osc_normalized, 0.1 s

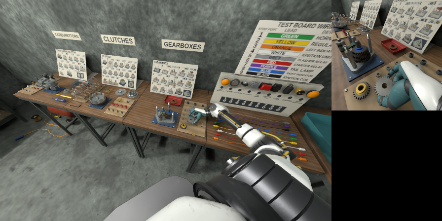R 436 -464 41, 10 56 -82, 98 -18 0, 30, tips 15 15 124, 15 76 125, 6 43 68, -10 40 61, -21 40 55. Base. Head -29 46. Camera 63 -45 688, 61 -33 -72, -48 -88 0

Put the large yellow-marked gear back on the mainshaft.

[-0.008, 0.002, 0.024, 0.000, 0.000, 0.000, 0.68, 0.000, 0.000, 0.000, 0.000, 0.000, 0.000, 0.001, 0.000, -0.009, 0.000, 0.003, -0.008, -0.003, 0.006, -0.010, 0.000, 0.000, 0.000, 0.000, 0.000]
